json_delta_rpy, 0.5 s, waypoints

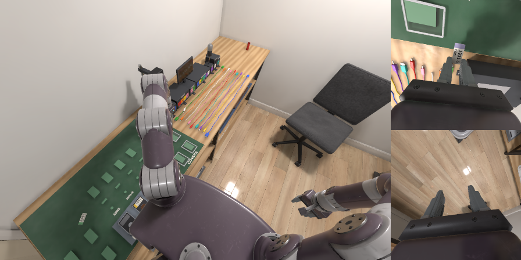R 337 -326 880, 0 0 -100, 46 89 0, 57. L 439 506 868, 0 0 -100, 2 100 0, 21. Base. Head 31 56. Camera 7 38 1653, 47 29 -83, 52 -85 0

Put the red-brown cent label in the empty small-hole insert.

{"right": {"position": {"x": -2.2, "y": 0.2, "z": 0.9}, "rotation": {"roll": 0.0, "pitch": -0.1, "yaw": 0.0}}, "left": {"position": {"x": -2.1, "y": 0.2, "z": 0.9}, "rotation": {"roll": 0.0, "pitch": -0.2, "yaw": 0.0}, "grip": 0.21}, "base": {"forward": -75.7, "left": 0.6, "turn_left": 0.0}}
